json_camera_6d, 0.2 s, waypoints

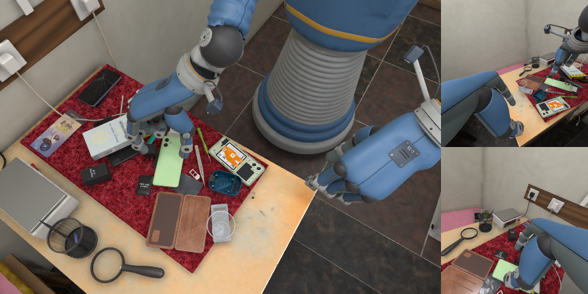R -146 4 750, -2 68 73, -99 -9 6, 51, tips 27 22 198, 26 127 200, 11 70 120, -18 65 107. L 235 49 670, -26 22 94, 68 -65 33, 33, tips 27 -34 198, 27 -116 200, 10 -70 120, -19 -65 107. Camera 1561, -1 -48 -88
{"right": {"position": [-0.146, 0.004, 0.750], "rotation": [-0.110, 0.728, -0.677, -0.994, -0.091, 0.063], "gripper": 0.051, "thumb": [0.027, 0.022, 0.198], "index": [0.026, 0.127, 0.200], "middle": [0.011, 0.070, 0.120], "ring": [-0.018, 0.065, 0.107]}, "left": {"position": [0.235, 0.049, 0.670], "rotation": [-0.683, -0.730, -0.019, 0.684, -0.649, 0.334], "gripper": 0.033, "thumb": [0.027, -0.034, 0.198], "index": [0.027, -0.116, 0.200], "middle": [0.010, -0.070, 0.120], "ring": [-0.019, -0.065, 0.107]}}

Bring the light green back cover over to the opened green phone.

{"right": {"position": [-0.146, 0.023, 0.785], "rotation": [-0.106, 0.725, -0.680, -0.994, -0.087, 0.062], "gripper": 0.051, "thumb": [0.027, 0.022, 0.198], "index": [0.026, 0.128, 0.200], "middle": [0.011, 0.070, 0.120], "ring": [-0.019, 0.065, 0.106]}, "left": {"position": [0.235, 0.068, 0.705], "rotation": [-0.688, -0.725, -0.006, 0.680, -0.649, 0.341], "gripper": 0.033, "thumb": [0.027, -0.034, 0.198], "index": [0.027, -0.116, 0.200], "middle": [0.010, -0.070, 0.120], "ring": [-0.019, -0.064, 0.106]}}
